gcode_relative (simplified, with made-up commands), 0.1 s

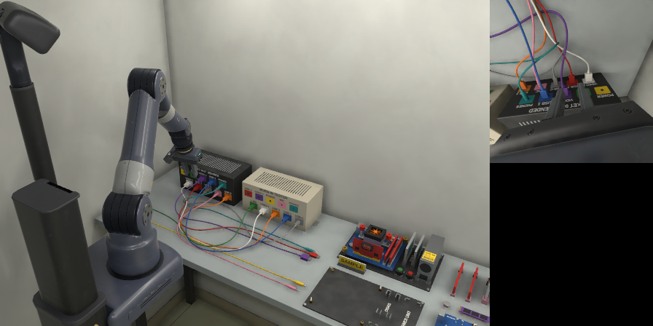R 554 183 928, 26 4 -96, -18 98 0, 27. Base. Camera -652 -841 1825, 74 47 -48, 54 -84 -1

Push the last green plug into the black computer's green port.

G91 G1 X-8.3 Y10.8 Z0.2 A-0.1 B0.0 C4.0 S21.7
